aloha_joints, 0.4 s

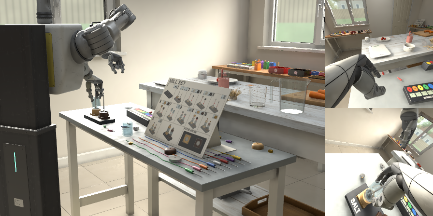R joints 109 13 -109 99 -118 70 -57, 529 86 117, 6 -5 -100, 100 -7 6, 42, tips 14 21 134, 26 79 135, 7 79 134, -11 47 60. L joints 71 45 -59 86 90 -51 31, 745 56 242, -25 -43 -87, -87 49 0, 16, tips 15 -28 134, 16 -74 136, 6 -47 80, -11 -43 71. Torso joints 724. Base. Camera -1281 -1116 529, 89 39 -22, 40 -92 0
[1.232, 0.780, -1.027, 1.497, 1.578, -0.888, 0.536, 0.15, 0.015, -0.028, 0.134, 0.016, -0.074, 0.136, 0.006, -0.047, 0.080, -0.011, -0.043, 0.071, 1.898, 0.234, -1.898, 1.730, -2.064, 1.218, -0.992, 0.40, 0.014, 0.021, 0.134, 0.026, 0.079, 0.135, 0.007, 0.079, 0.134, -0.011, 0.047, 0.060, 0.724, 0.000, 0.000, 0.000]

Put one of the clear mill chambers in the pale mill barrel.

[1.232, 0.783, -1.027, 1.502, 1.577, -0.888, 0.540, 0.15, 0.015, -0.028, 0.134, 0.016, -0.073, 0.136, 0.006, -0.047, 0.080, -0.011, -0.043, 0.071, 1.892, 0.277, -1.886, 1.749, -2.061, 1.176, -1.006, 0.26, 0.016, 0.045, 0.129, 0.025, 0.068, 0.133, 0.007, 0.068, 0.132, -0.011, 0.047, 0.060, 0.724, 0.000, 0.000, 0.000]
